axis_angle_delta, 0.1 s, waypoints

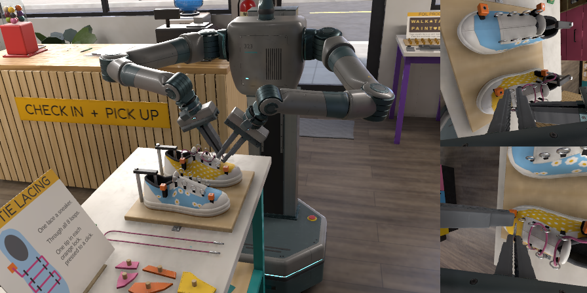R 551 -72 946, -14 43 -89, -4 -90 -43, 5. L 599 -49 950, -8 -60 -79, 1 -80 60, 12. Base. Camera 1765 306 1574, -86 -27 -43, -27 96 -6

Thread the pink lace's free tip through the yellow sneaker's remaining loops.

right position: 0.5 -0.5 -1.3; rotation: -0.01 0.99 0.12 5.9; gripper: 0.0
left position: 1.3 0.0 -0.5; rotation: 0.12 -0.39 0.91 4.6
base: 0.0 0.0 0.0
